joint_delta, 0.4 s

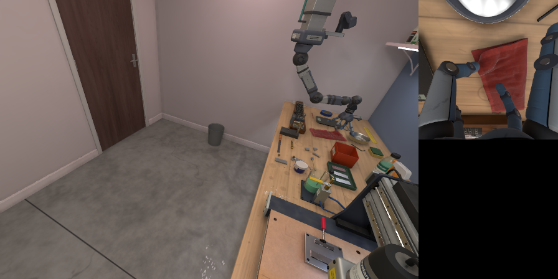R joints 21 34 72 0 -106 136, 451 -171 868, 0 0 -100, -92 -39 0, 50, tips 0 -33 147, 112 0 131, 0 33 147, -111 0 132. Torso joints 492. Base. Camera -706 -1451 1503, 5 83 -56, 100 1 10

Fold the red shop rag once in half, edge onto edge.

R497497432499571505508t500496500i503500497m500504500r496500496 B500500500
